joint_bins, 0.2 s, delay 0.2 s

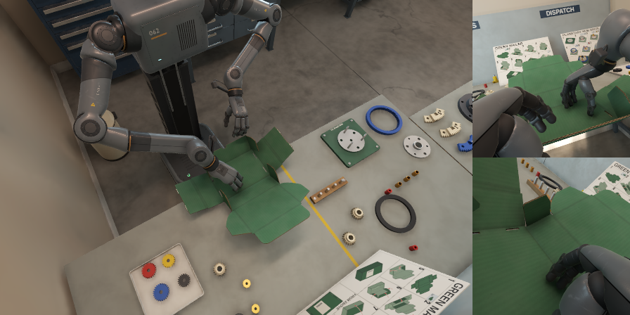R joints 48 49 -82 101 25 -37 65, 554 -44 880, -3 12 -99, 90 44 3, 61, tips 17 8 124, 27 85 125, 6 86 125, -16 86 121. L joints 0 64 -63 131 -37 -41 115, 385 71 949, 24 -48 -84, -96 -1 -27, 61, tips 17 -8 123, 27 -87 125, 6 -85 125, -16 -87 121. Torso joints 761. Base. Camera 929 -283 1892, -39 27 -88, 55 83 2

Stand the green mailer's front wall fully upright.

128 128 128 128 128 128 128 155 129 128 128 128 128 128 128 128 128 128 128 128 134 116 121 122 127 116 116 126 128 126 128 128 130 128 128 130 128 128 131 128 128 128 128 128
